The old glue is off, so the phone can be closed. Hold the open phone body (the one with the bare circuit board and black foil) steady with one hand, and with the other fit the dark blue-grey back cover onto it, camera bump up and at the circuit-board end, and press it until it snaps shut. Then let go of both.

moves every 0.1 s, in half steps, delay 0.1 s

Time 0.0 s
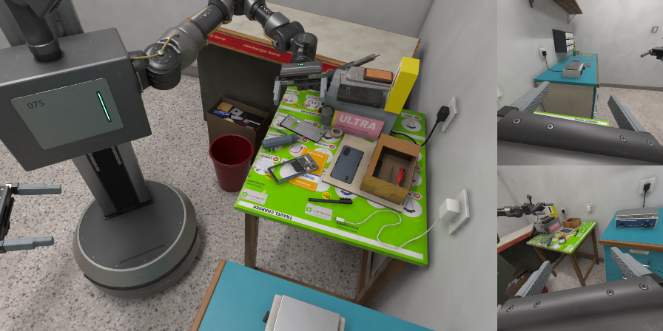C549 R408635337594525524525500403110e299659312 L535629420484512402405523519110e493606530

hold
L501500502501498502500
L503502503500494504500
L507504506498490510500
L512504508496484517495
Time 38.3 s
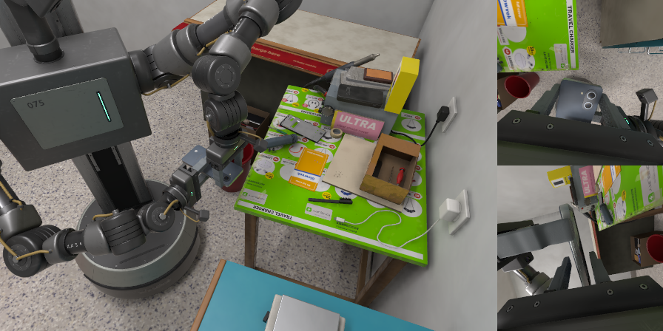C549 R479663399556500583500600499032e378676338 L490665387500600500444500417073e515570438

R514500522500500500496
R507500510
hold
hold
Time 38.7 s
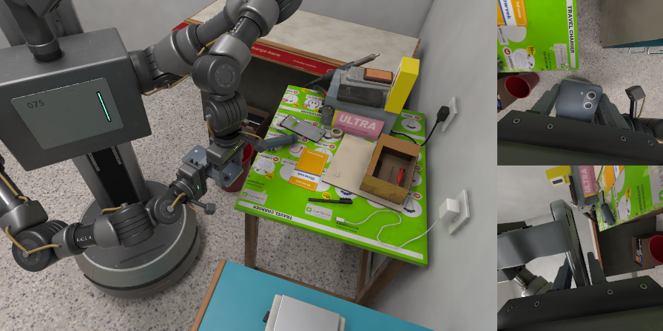C549 R482663403556500583500600500028e381676341 L490665386500600500444500417073e515570438

hold
R498502501500500500472
R500504500
hold
R500500500
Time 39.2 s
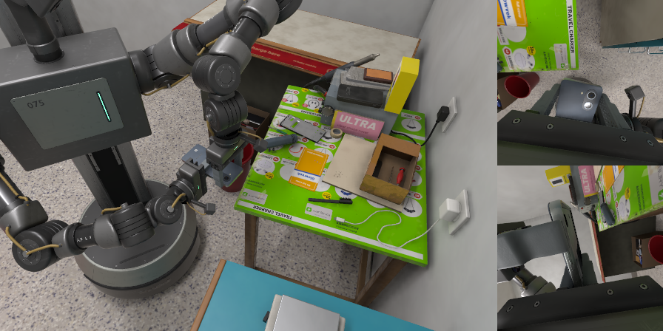C549 R482664403556500583500600500009e381676341 L490664386500600500444500417073e515570438

hold
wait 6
R500500500500500500519
hold
hold
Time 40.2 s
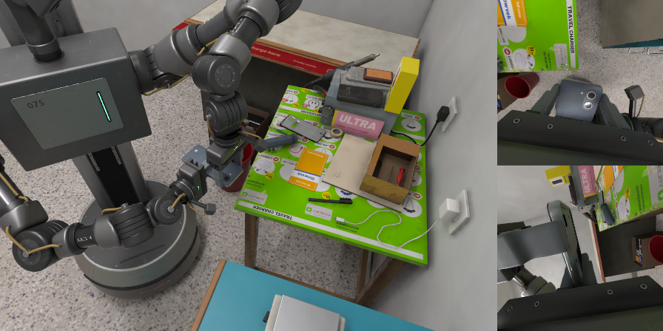C549 R482664403556500583500600500013e381676341 L490665386500600500444500417073e515570438

hold
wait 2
R493500494 L500498500500500500495
R487500484
R478500468
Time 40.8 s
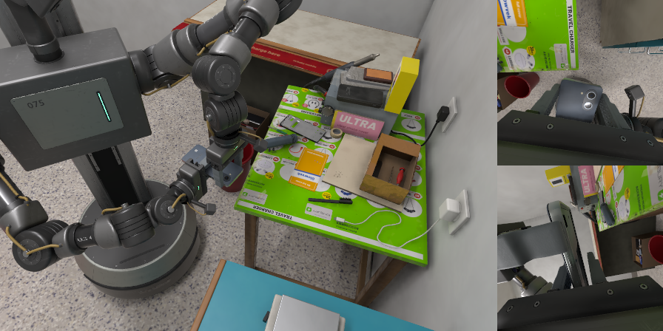C549 R482664403556500583500600500028e381676341 L490665386500600500444500417073e515570438

R469500454
R459498441 L499500503501498502500
R454498433500500500510 L504502509501496502500
R452500429 L514504522501490502500
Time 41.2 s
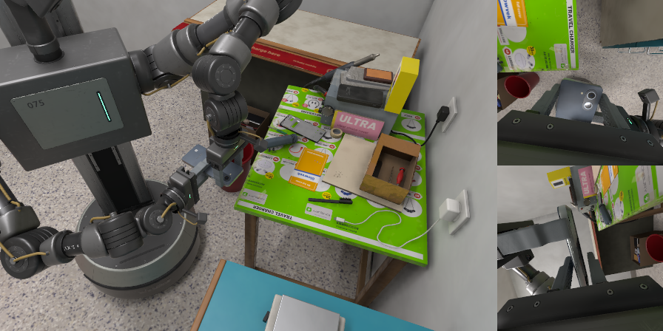C549 R476664395556500583500600500028e375677336 L490664387500600500444500417072e515570438

R453500431500500500519 L526508541503484501500
R459498441 L540508563504476505500
R466498451500500500503 L553510582507468506500
R477500466 L562508593508464508500
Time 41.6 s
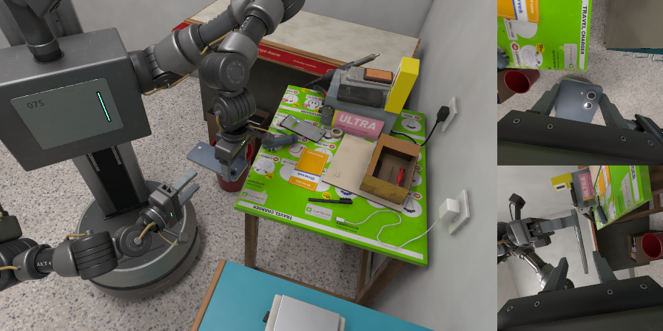C549 R467663381556500583500600500047e366676328 L494666394498600501453500412072e519573446

R487500480 L567506595510462509500e520542607
R493500490 L573506593511460510500e503526603
L576506591512460512500e489506590
L579508588511462510500e481492571
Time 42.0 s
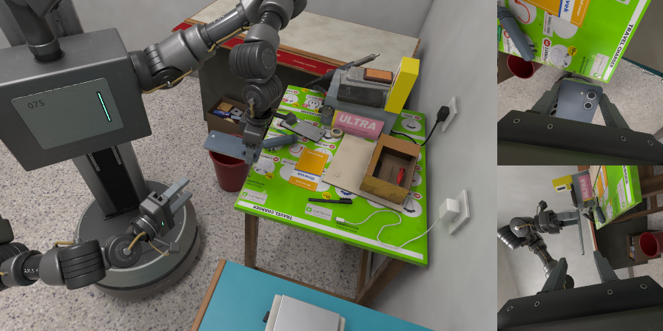C549 R464664376557501582500600500050e362675326 L505667410492600505474502404072e523581467

L585514581509462507500e477482553
L589524571508460503500e486492532
L595532559508458499500e493494514
L597544543506460493500e505510502
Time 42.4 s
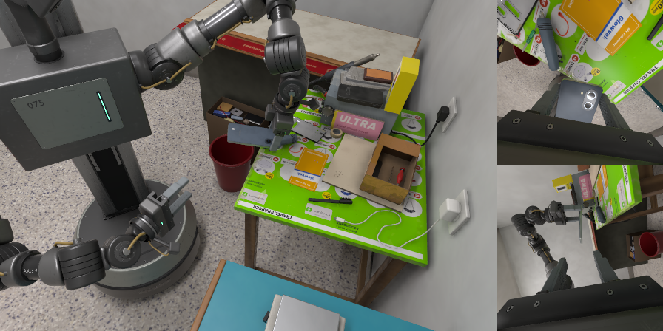C549 R464663376556500583500600500050e362675326 L523671428482598507503508400072e520580479

L598556525503462488500e517528495
L594570505499466483500e526548495
L587578489495468478500e529556492
L570580481494476476500
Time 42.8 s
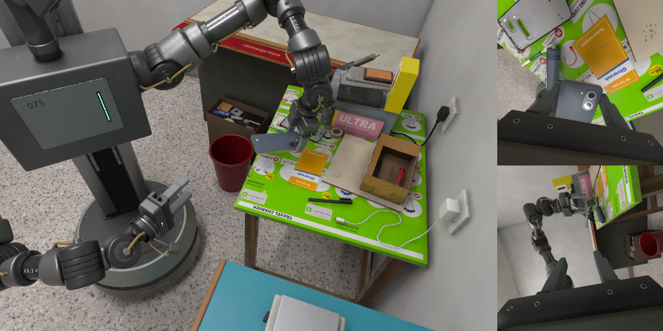C549 R464663376556501583500600500050e362675326 L541681433486599505529509405072e523585479

L551572478494482481500
L531560482494488487500
L519548488496494491500
L508534494
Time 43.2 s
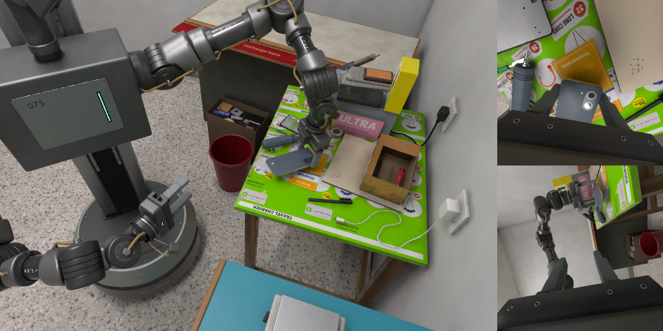C549 R464663376556501583500600500050e362675326 L552696430497600500542502409072e527596477

L503522497
L499510498
L500504500
L500502500
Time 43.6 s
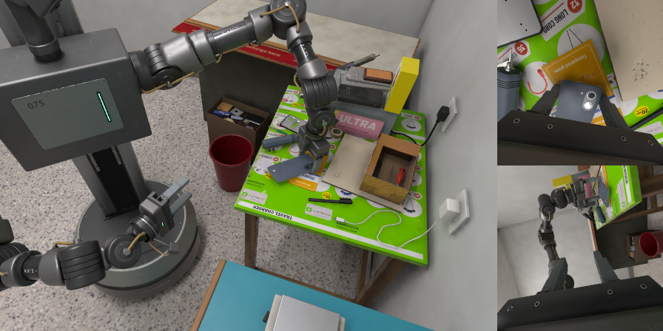C549 R464663376556500583500600500050e362675326 L553701429499600500543500410072e529599476

hold
hold
L500502500498500501516
hold
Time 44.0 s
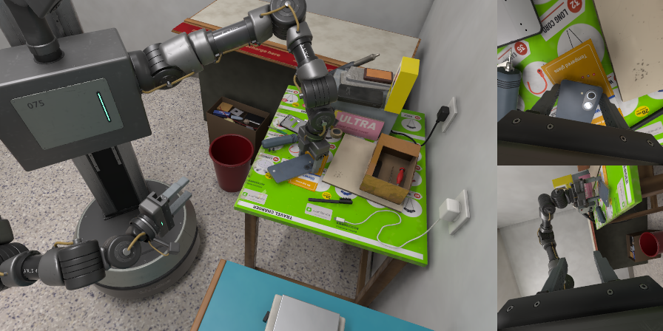C549 R464663376556500583500600500050e362675326 L553701429499600500543500410072e529599476

hold
hold
hold
L500494500
L500486500
